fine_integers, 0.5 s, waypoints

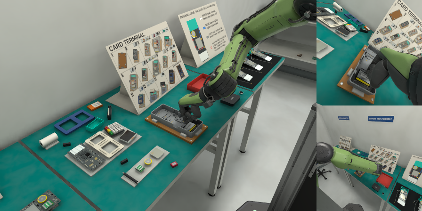R 247 -417 860, 1 -2 -100, 24 -97 2, 0, tips 21 44 80, 17 47 124, 6 44 75, -10 40 66. Base. Camera 783 102 1443, -50 -65 -57, -79 61 0
24692,-41700,86003,30965,3783,84,0,2123,4424,8028,1725,4746,12442,587,4352,7459,-1026,3984,6626,0,0,0

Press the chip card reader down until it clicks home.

24272,-39813,85583,31337,3818,-20,0,2163,4398,8019,1725,4713,12442,585,4329,7490,-1028,3984,6615,5,0,-3
